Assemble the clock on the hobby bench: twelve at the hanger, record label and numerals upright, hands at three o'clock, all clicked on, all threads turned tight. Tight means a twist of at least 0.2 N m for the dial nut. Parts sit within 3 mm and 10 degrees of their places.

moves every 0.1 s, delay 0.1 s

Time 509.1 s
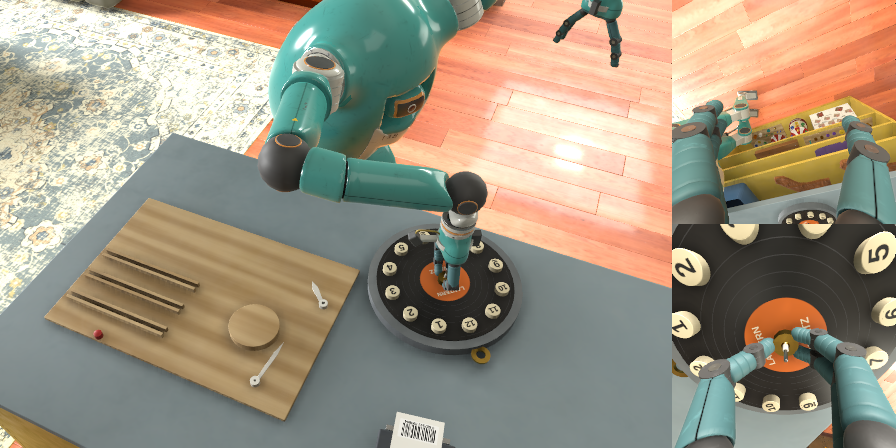C549 R556738419501600500503500600017t500482644i512516645m488517645e482672427 L652703561500600500568500427126t500575645i512426647m488426646e639667631

hold
hold
R500503500500515500500e501495501
R500503500500530501500
R500503500500537501500
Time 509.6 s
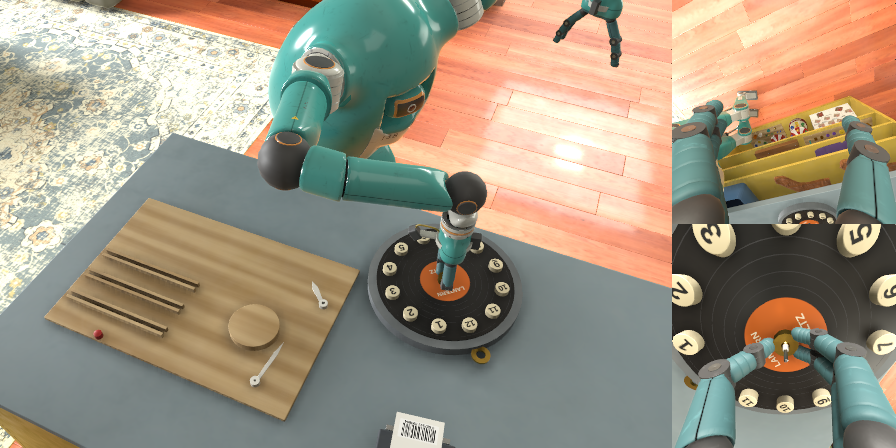C549 R556738419501600500523500597017t500482644i512516645m488517645e482671427 L652703561500600500568500427126t500575645i512426647m488426646e639667631

R500503500500536500500
R500503500500523500500
hold
hold
hold
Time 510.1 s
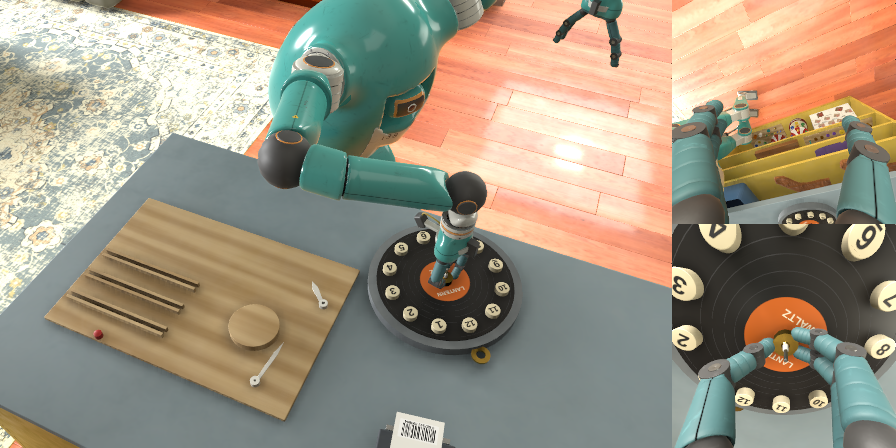C549 R556738419500600500560500580017t500482644i512516645m488517645e482671427 L651703561500600500568500427126t500575645i512426647m488426646e639666631

R500503500500523500500
R500503500500543500500
R500503500500533500500
hold
R500503500500502501500
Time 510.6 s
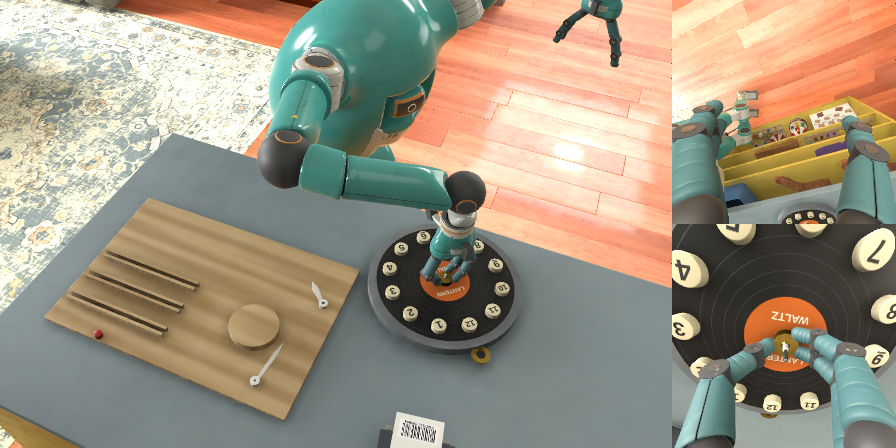C549 R555738419501600500587499550017t500482644i512516645m488517645e481671427 L651703561500600500568500427126t500575645i512426647m488426646e639666631

hold
hold
R500502500500519500500
R500502500500534500500e501496501
R500503500500526500500
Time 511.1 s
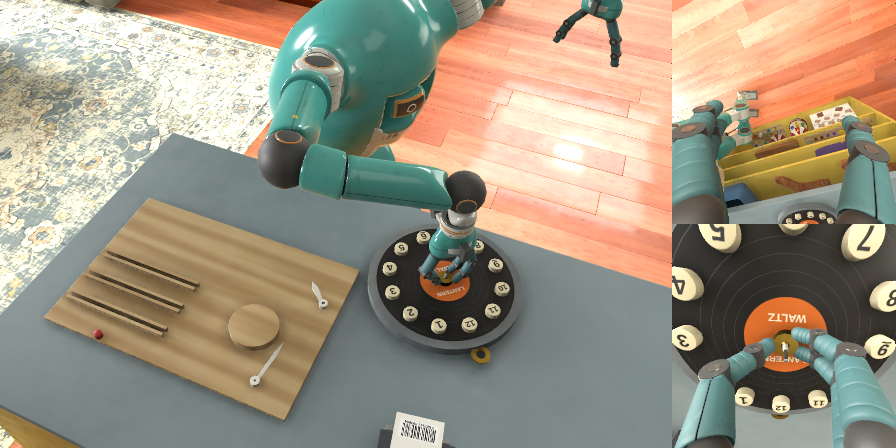C549 R555738419501600500594500533017t500482644i512516645m488517645e482670427 L652703561500600500568500427126t500575645i512426647m488426646e639666631

hold
hold
R500502500500501501500
hold
hold
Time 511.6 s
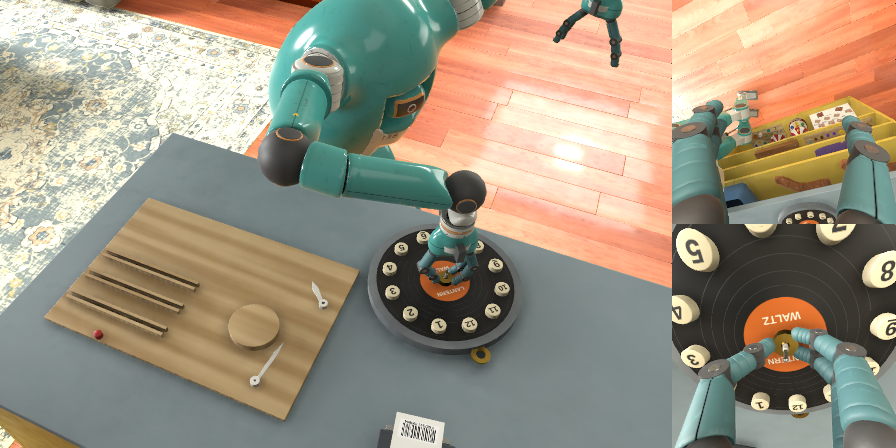C549 R555738419500600500598500518017t500482644i512516645m488517645e482669427 L652703561500600500568500427126t500575645i512426647m488426646e639667631

Rt500522490i500484494m500480492
Rt500508497i500494498m500493498
R500502500500497500500t500499500i500501500m500501500
R500502499500480500500t500499500i500501500m500501500
R500502499500463500500i500501500m500501500
R500502499500454500500
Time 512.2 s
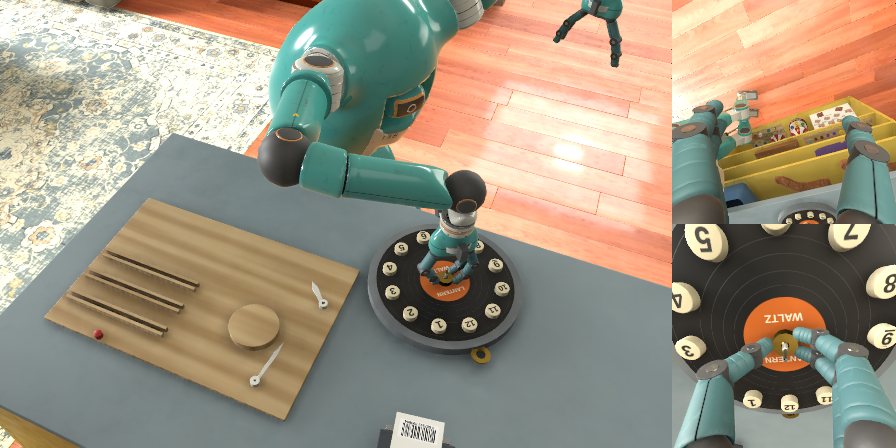C549 R555738419501600500594500535021t500480644i512518645m488519645e482670427 L652703561500600500568500427126t500575645i512426647m488426646e639667631

R500501499500452500500
R500501499500451501500
R501500500500451501500e501499500
R501500500500452500500i500497499
R501500500500455500500i500497499
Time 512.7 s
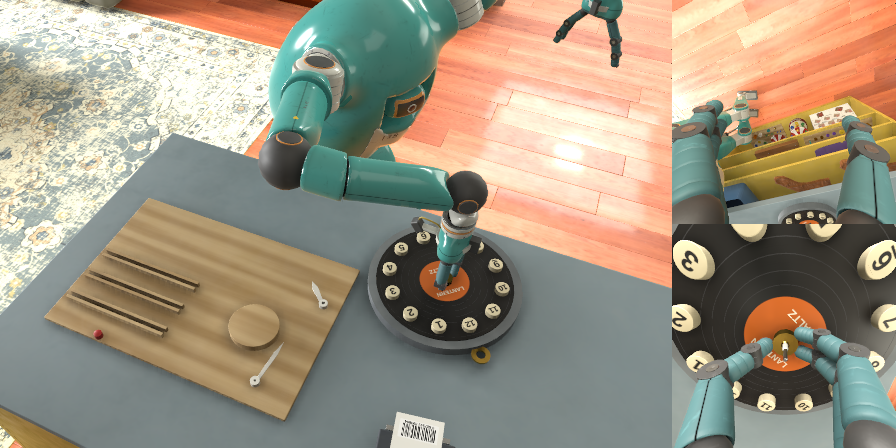C549 R556738419500600500533500594022t500480644i512519646m488519645e482671427 L652703561500600500568500427126t500575645i512426647m488426646e639667631

R500500500500472500500t500502499i500497499
R500500500500490500500i500497499m500499500
R500500500500498500500i500496499
hold
hold
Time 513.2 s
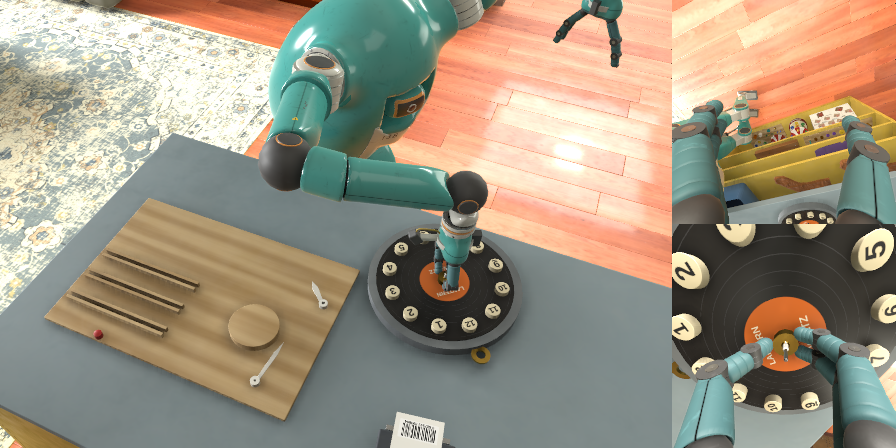C549 R556738419500600500500500600021t500480644i512519646m488519646e482671427 L652703561500600500568500427126t500575645i512426647m488426646e639666631

Rt500503500i500497500m500498500
Rt500515495i500488497m500488497
Rt500527488i500479492m500479492
Rt500530484i500476489m500477490
Rt500531484i500475489m500476490
Rt500525488i500479492m500480492
R500500500500504500500t500521491i500482494m500483494
R499501500500523500500
R499503500500540500500i500482493
R499503500500531500500
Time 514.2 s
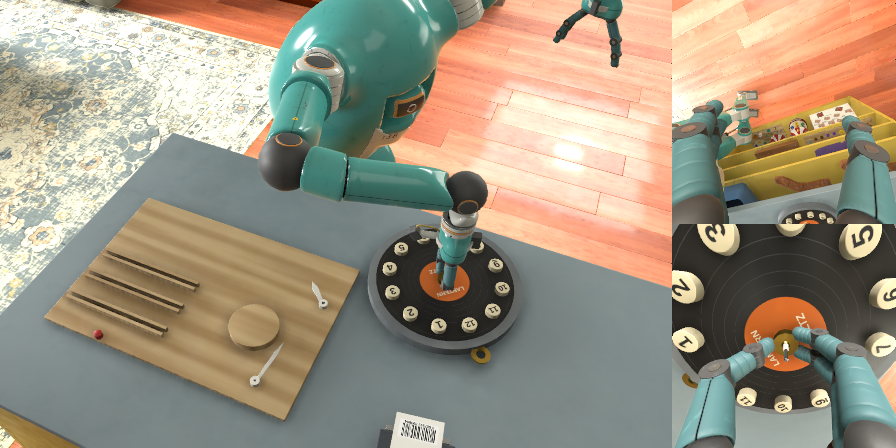C549 R556738419500600500522500598018t500481644i512517646m488518646e482671427 L652703561500600500568500427126t500575645i512426647m488426646e639666631

R500503500500513500500t500525488i500481492m500480492
Rt500528486i500479491m500477491
R500503500t500531483i500476489m500475489
R500503500500502500500
R500503500500515500500t500530483e501496501
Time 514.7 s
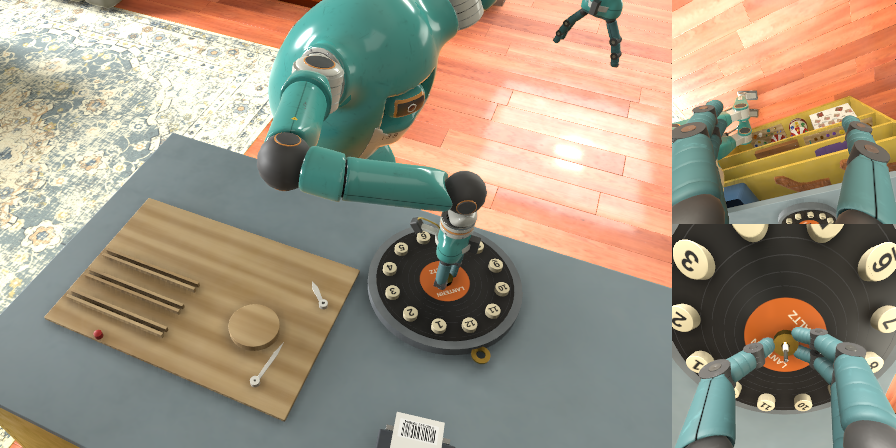C549 R555738419501600500541500591018t500482644i512516646m488518646e481672427 L651703561500600500568500427126t500575645i512426647m488426646e639666631

R500503500500529501500
R500503500500536501500
R500503499500535500500
R500503499499523500500
hold
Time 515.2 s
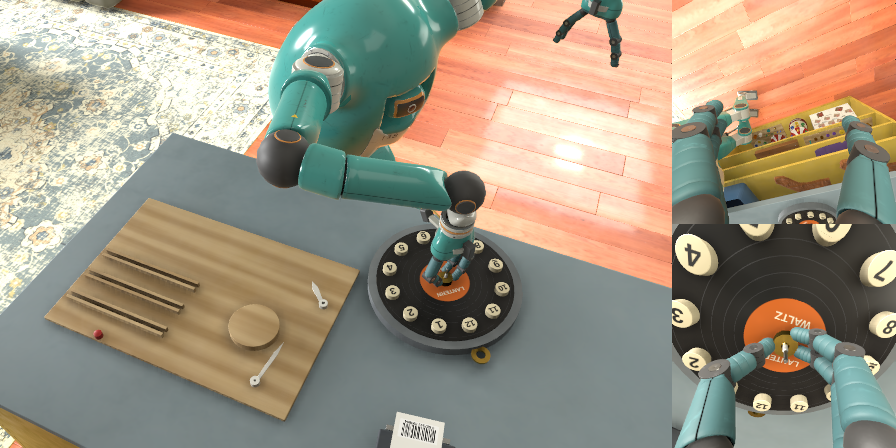C549 R555738419501600500580499559017t500482644i512515645m488518646e481670427 L651703561500600500568500427126t500575645i512426647m488426646e639667631

R500503499500502501500i500479490
hold
hold
R500503499500524501500
R499503499500544501500
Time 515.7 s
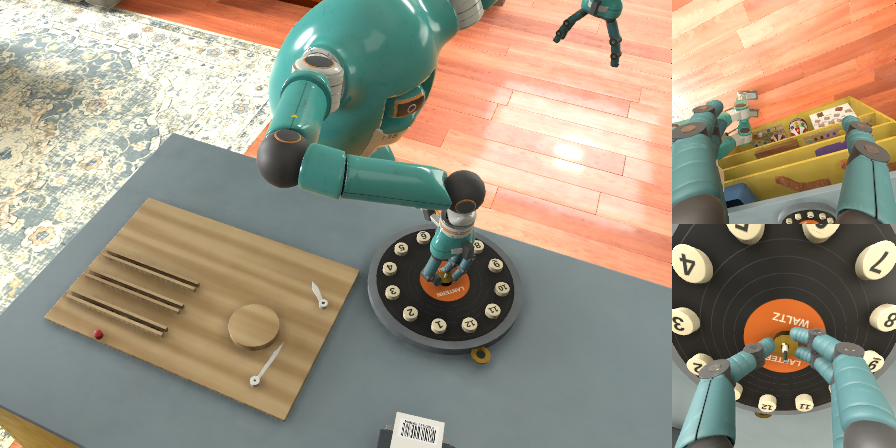C549 R555738419501600500584499554017t500482644i512514645m488518646e481670427 L651703561500600500568500427126t500575645i512426647m488426646e639667631

R499503498500534501500
Ri500481491m500473488
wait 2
Rt500516493i500490496m500486495
Rt500499500i500499500m500499500
Rt500498500i500501500m500501500
Rt500498500i500502500m500502500
R499501498
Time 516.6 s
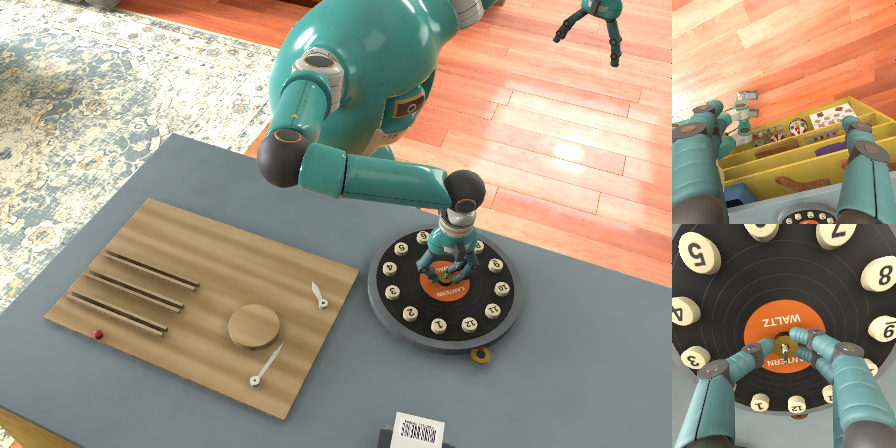C549 R555738419501600500598499518020t500480644i512515645m488521645e481670427 L652703561500600500568500427126t500575645i512426647m488426646e639667631

R499497498
R500490498m500500501
R500482498t500501500e500492502
R500478499i500498499m500498500e499489503
R500478500t500499501i500503500m500499500
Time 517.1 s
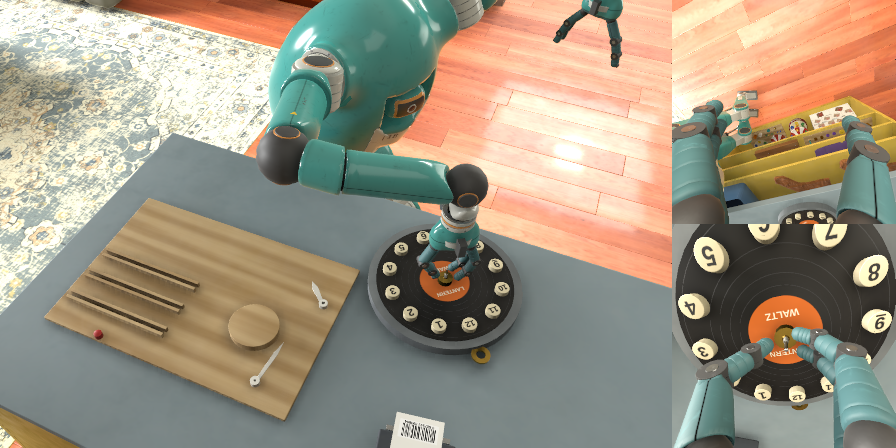C549 R555733419500600500598500518022t500480644i512516645m488522646e481669428 L652703561500600500568500427126t500575645i512426647m488426646e639667631

R500483500t500498501i500505501m500500501
R500488500t500497501m500501500
R500494500i500503501m500501500
R500497500
Ri500501500
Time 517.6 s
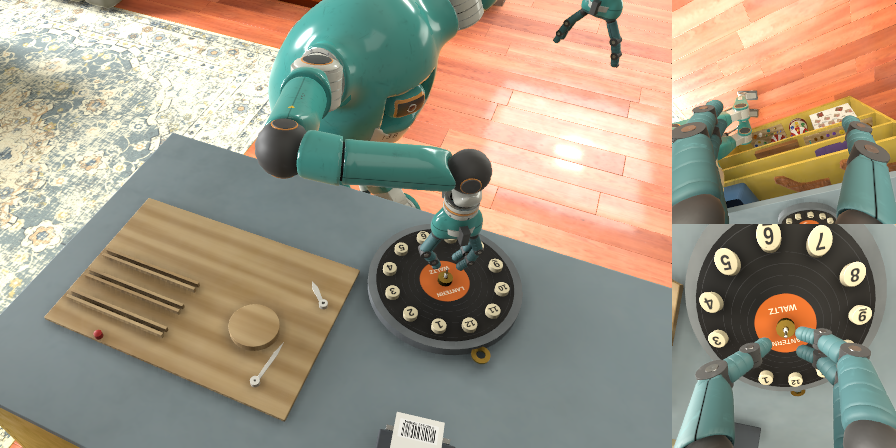C549 R555726419500600500598500518026t500478645i512521646m488522646e481666429 L652703561500600500568500427126t500575645i512426647m488426646e639666631

Ri500501500
hold
R500502500499491500500t500498500i500502500m500501500
R500504500499474500500
R501508499500459500500i500501500
R501513499501450500500
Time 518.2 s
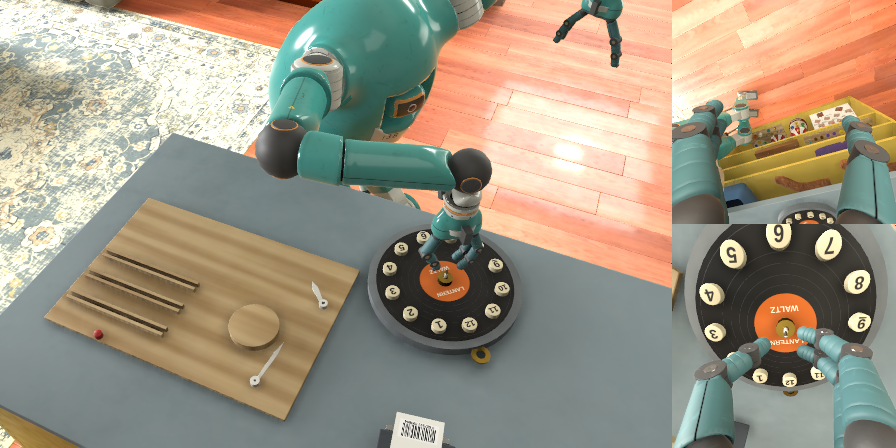C549 R555726419500600499594500535029t500476645i512523646m488522646e481666428 L652703561500600500568500427126t500575645i512426647m488426646e639666631

R501516499500448500500
R500517499500452500500e500504499
R500517500500466500500
R501515501500484500500
R500512501
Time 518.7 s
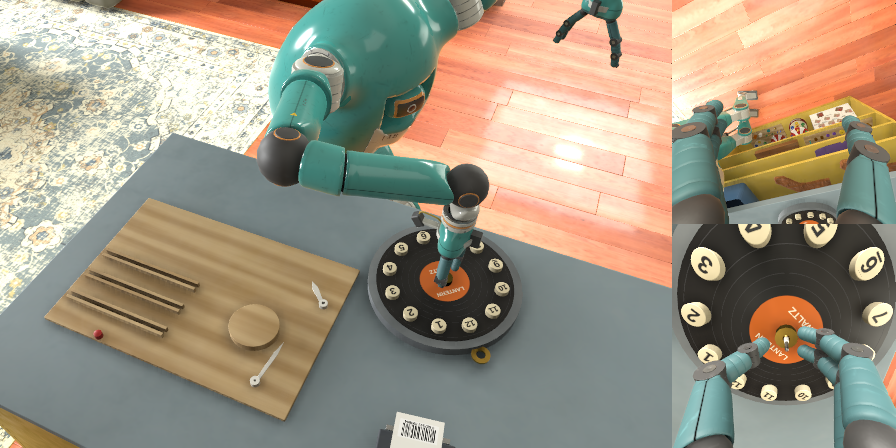C549 R555734418500600500538500593030t500476645i512523646m488523647e481670427 L652703561500600500568500427126t500575645i512426647m488426646e639667631

R500508500500499500500
R500504499
hold
hold
Rt500503500i500497500m500497500
Rt500509500i500496500m500496500
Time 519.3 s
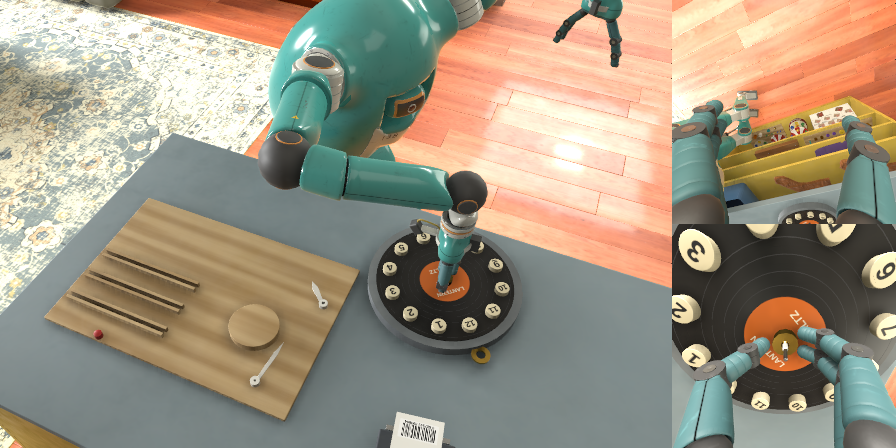C549 R556738419500600500533500594030t500476645i512523646m488523646e482671427 L652703561500600500568500427126t500575645i512426647m488426646e639667631

Rt500506500
Ri500496500m500496500
Rt500499500i500501500m500500501
Rt500512495i500491497m500491497
Rt500525488i500482493m500482493
Rt500533482i500475489m500474489
Rt500531483
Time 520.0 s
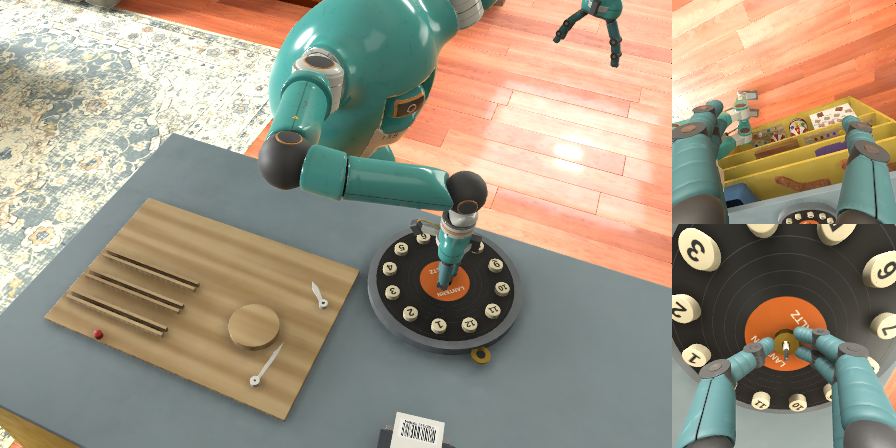C549 R556738418500600500534500594019t500482644i512518646m488519646e482671427 L652703561500600500568500427126t500575645i512426647m488426646e639667631

Rm500475489
R500501501500504500500
R499501501500520500500
R499501501500533500500
R500501500500526500500
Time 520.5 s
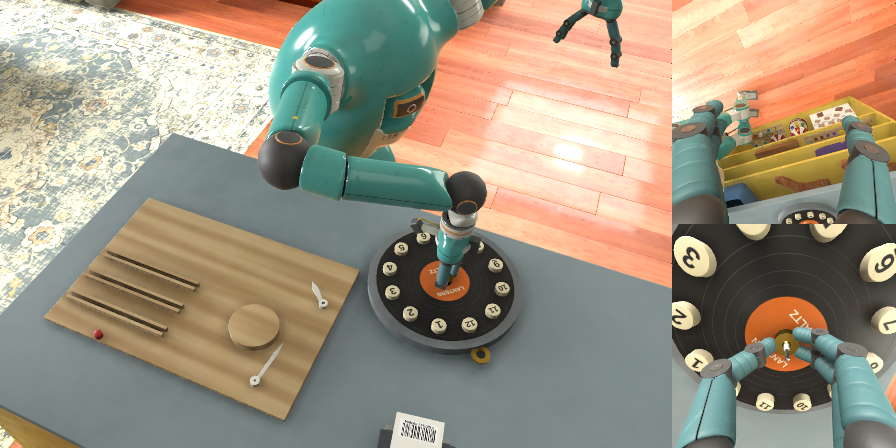C549 R555738418501600500545500589017t500484644i512517645m488518646e481671427 L652703561500600500568500427126t500575645i512426647m488426646e639667631

hold
hold
Ri500480491
R501501500500503500500
R501501500500513500500
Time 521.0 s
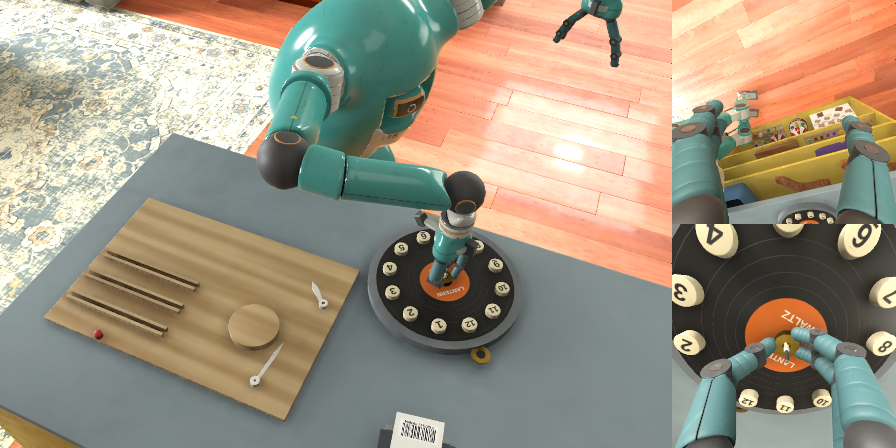C549 R555738419501600500564500577016t500484644i512515645m488518646e481671427 L651703561500600500568500427126t500575645i512426647m488426646e639667631

R501501500500522500500
R501501499500517500500
R502501499500508500500
hold
hold
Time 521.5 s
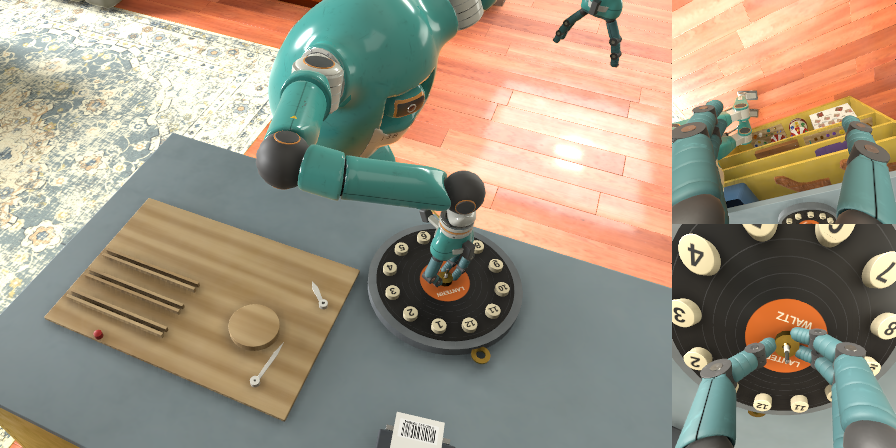C549 R555738419501600500578499563016t500483644i512515645m488519646e481671427 L651703561500600500568500427126t500575645i512426647m488426646e639667631

R501501499
hold
Rt500523489i500485494m500480493
Rt500508497i500495498m500493498
Rt500499500i500501500m500501500
Rt500498500i500502500m500502500
Ri500502500
hold
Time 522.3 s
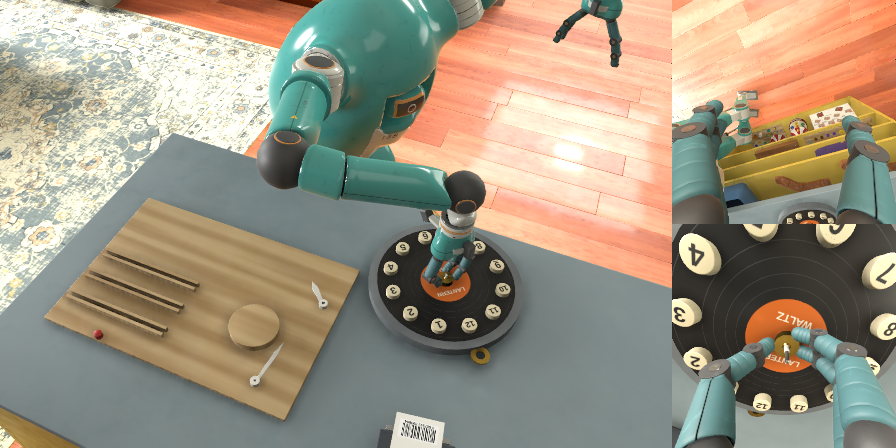C549 R555738419501600500578499562020t500481644i512517645m488521646e481671427 L652703561500600500568500427126t500575645i512426647m488426646e639667631

hold
R500497499
R500492499
R501485500
R500480500
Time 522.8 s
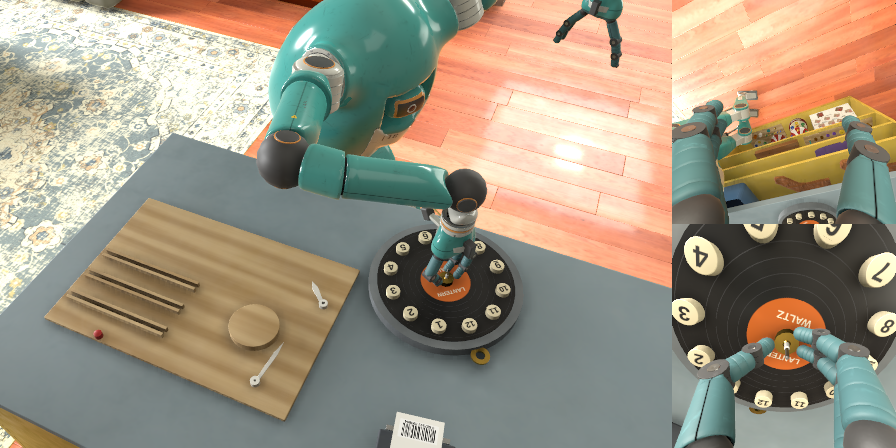C549 R555735419501600500579499562022t500481644i512518645m488522646e481670427 L652703561500600500568500427126t500575645i512426647m488426646e639667631

R500478500t500498500i500502500
R500479500t500497501i500503501
R500484500m500500501
R500490500t500498501i500502501e501493502
hold
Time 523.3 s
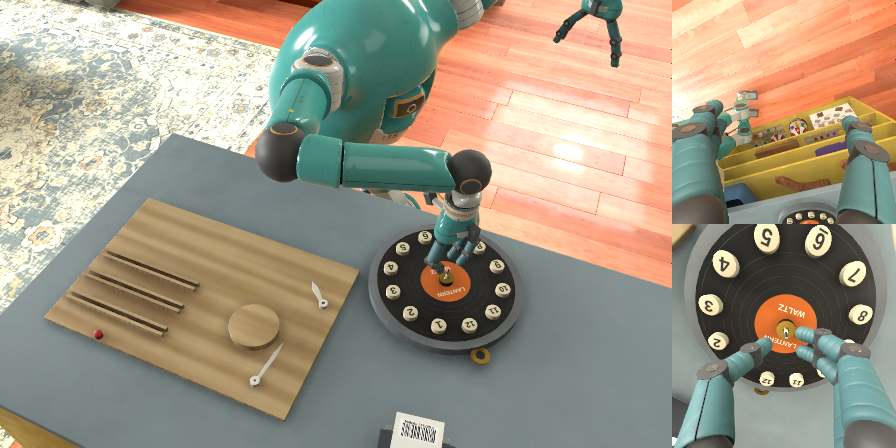C549 R555726419501600500579499562026t500478645i512521646m488522646e481667428 L652703561500600500568500427126t500575645i512426647m488426646e639667631

R500499500
Rt500499500
hold
Ri500501500m500501500
Rt500492503i500508502m500508502
Rt500477505i500525504m500525504
Rt500462503i500536503m500539502
Rt500458498i500543498m500539499
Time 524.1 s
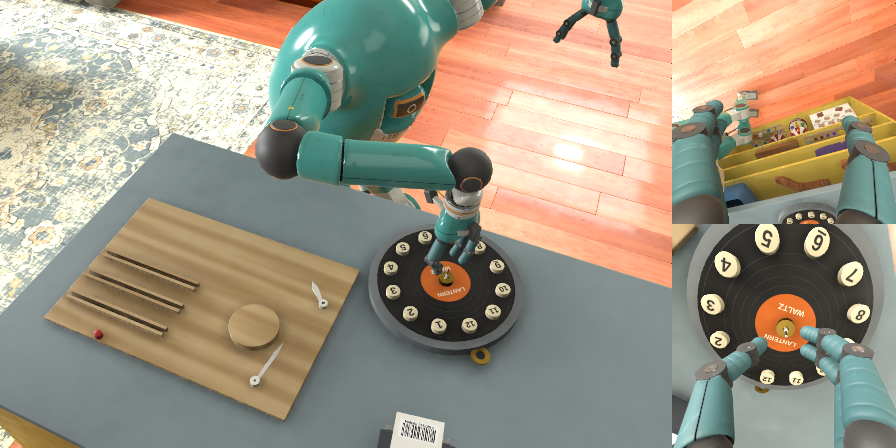C549 R555725419501600500579499562045t500468649i512531649m488531649e481666428 L652703561500600500568500427126t500575645i512426647m488426646e639667631

Rt500472496i500530496m500530496
Rt500484496i500517496m500516496
hold
hold
R498494499500501500500t500503499i500497499m500497499
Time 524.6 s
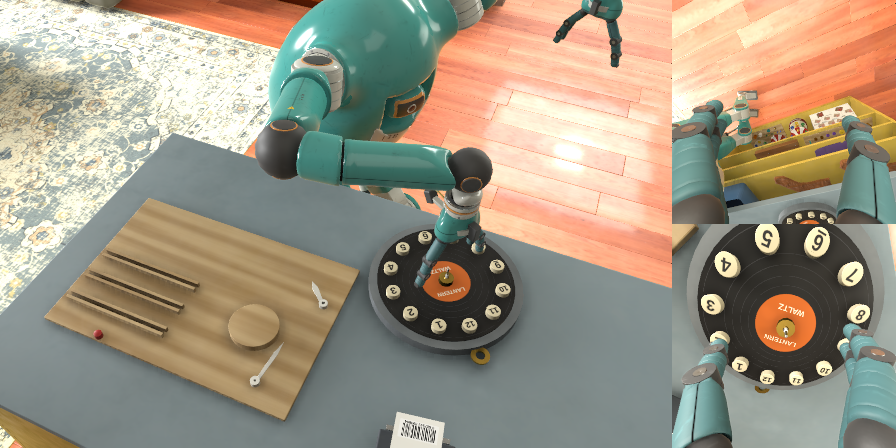C549 R555725419501600500579499562126t500426646i512573647m488573647e481666428 L652703561500600500568500427126t500575645i512426647m488426646e639667631

R496487499500503500500t500512500i500488500m500488500
R489485498500505500500m500488500
R483487497500507500500t500510499i500489499m500489499
R477493496500508500500t500507499i500490499m500489499
R474498495500508501500t500506500i500489500m500489500
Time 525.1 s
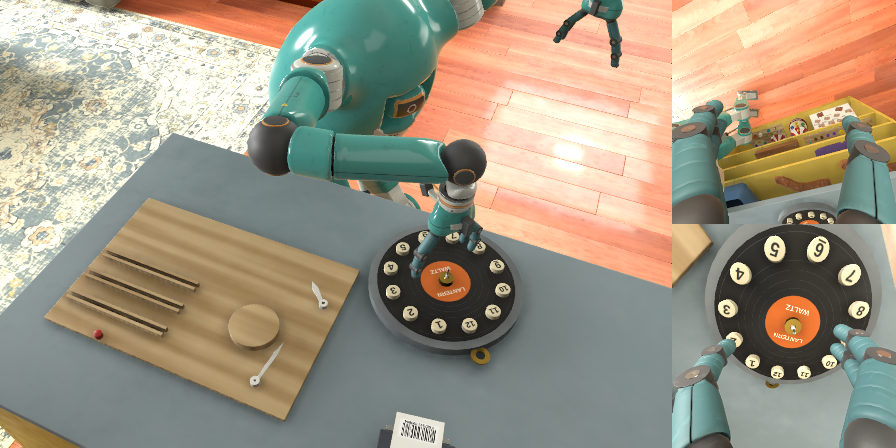C549 R551720418501600500583499556106t500437646i512561647m488560647e477665430 L652703561500600500568500427126t500575645i512426647m488426646e639667631

R473500495500508501500t500506500i500488500m500487500
R473500495500508500500t500506500i500487497m500487495
R473500495500508500500t500508500i500488493m500488491
R473500495500508500500t500508499i500486485m500487485
R473500495500508500500t500509498i500488487m500488489
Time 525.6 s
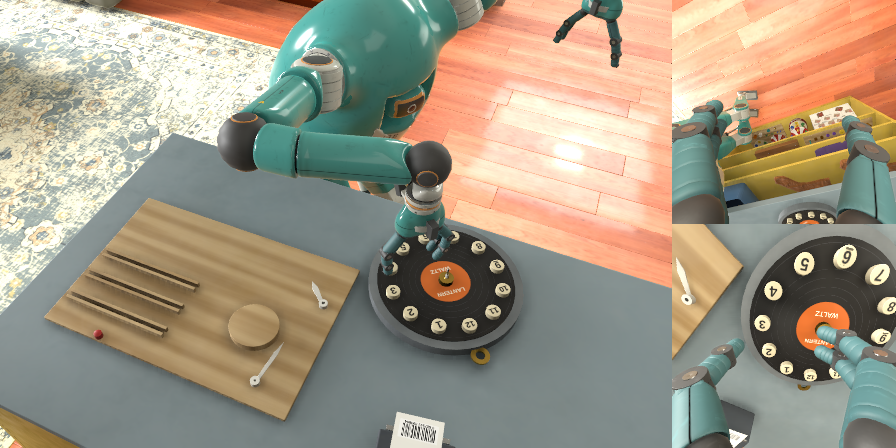C549 R537719415500600500590500543076t500447646i512541643m488540642e464666433 L652703561500600500568500427126t500575645i512426647m488426646e639667631

R473500494500508500500t500509494i500490492m500489494
R473500495500508501500t500510490i500490497m500490498
R473500495500508501500t500512486i500494499m500494499
R473500495500508500500t500511490i500495500m500495500
R473500495500507500500t500509494i500496500m500497500
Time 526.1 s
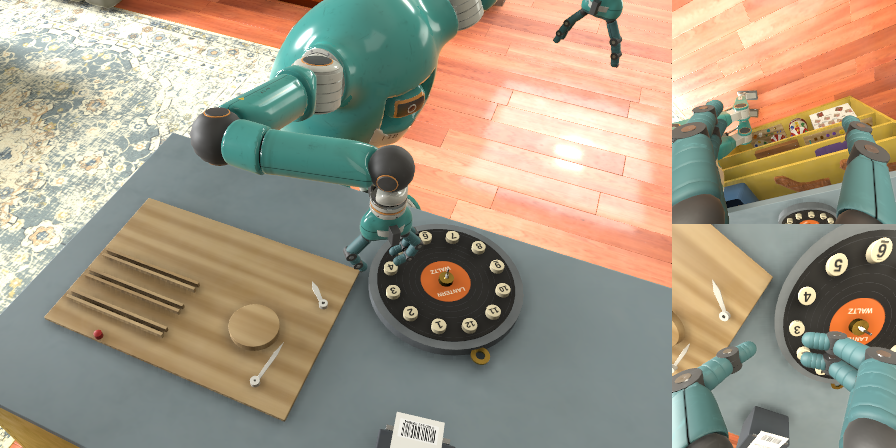C549 R522719412500600500596500529043t500464635i512524631m488524631e452667438 L652703561500600500568500427126t500575645i512426647m488426646e639667631

R473500495500507500500t500507498
R473500494500508500500t500505500
R473500494500508500500t500504500i500500499
R473501495500508500500t500505499i500498499m500498499
R474502495500508500500t500503500i500499500m500499500
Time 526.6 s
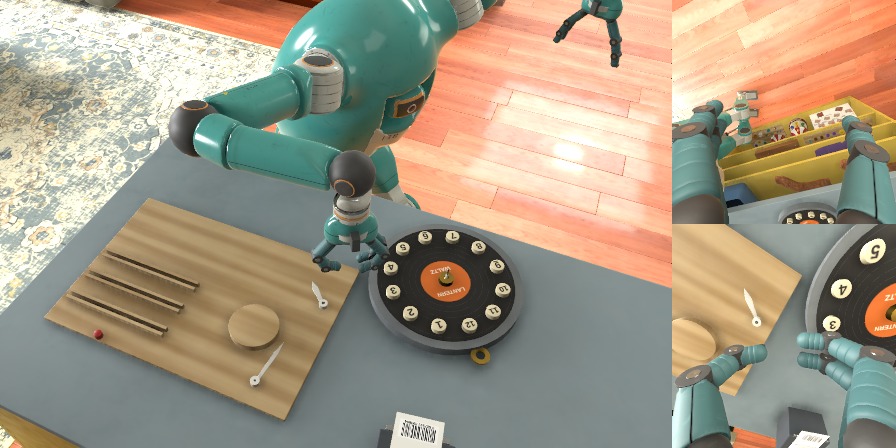C549 R507719409501600500599499515028t500475629i512521630m488521631e442669445 L652703561500600500568500427126t500575645i512426647m488426646e639667631

R475504495500508501500t500503499i500497500m500497499
R480511496500507501500t500501501i500501501m500501500
R487520498500506500500m500501500
R494528499500504500500
R497533500e498504500
